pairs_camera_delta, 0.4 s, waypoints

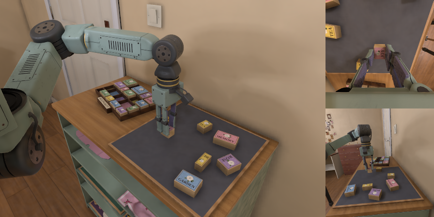R 16 55 687, 1 85 53, -69 39 -61, 29. Base. Camera 494, 0 -84 -53

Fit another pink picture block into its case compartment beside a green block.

position x=-97 y=-75 z=+85 rotation rx=+0.0 ry=+3.1 rz=+2.5 grip=-10 | base forward=+0 left=+0 turn_left=+0.0
